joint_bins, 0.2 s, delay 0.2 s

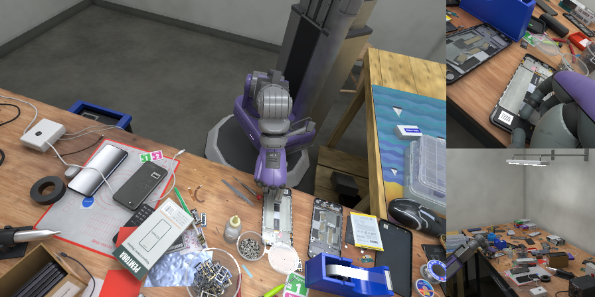R joints -54 123 89 11 -88 5, 343 506 4, -20 8 -98, 56 83 -4, 0, tips 17 33 105, 19 62 104, 7 32 72, -9 28 66, -18 31 58. Torso joints 146. Camera 661 742 601, -32 -54 -78, -90 42 8

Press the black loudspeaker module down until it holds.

128 128 128 128 128 128 11 128 128 128 127 129 128 128 129 133 128 128 131 128 128 129 128
